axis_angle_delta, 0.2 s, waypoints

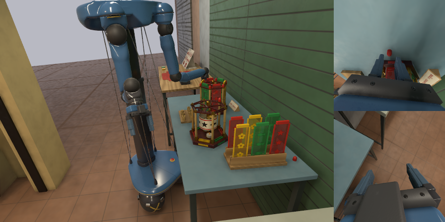R 424 -427 1008, 44 -27 -85, -18 -96 22, 94. L 235 514 822, 16 -27 -95, 85 52 0, 32. Base. Camera 1017 -905 1447, -60 68 -42, 77 63 -9

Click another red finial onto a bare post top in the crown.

right position: 0.0 0.0 0.0
left position: 0.2 -0.5 -1.1; rotation: -0.01 0.01 1.00 0.5
base: 0.0 0.0 0.0
